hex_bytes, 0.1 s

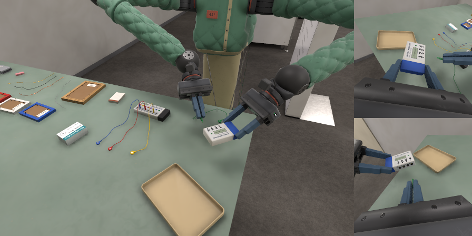R 64 431 556, 17 53 -83, -98 -1 -21, 5. L 155 421 477, -76 58 -27, -33 0 94, 59. Camera 1352, -2 62 78, 100 3 0

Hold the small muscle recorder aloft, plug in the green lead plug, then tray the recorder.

8478338378608007BEFFF800800800800800800973
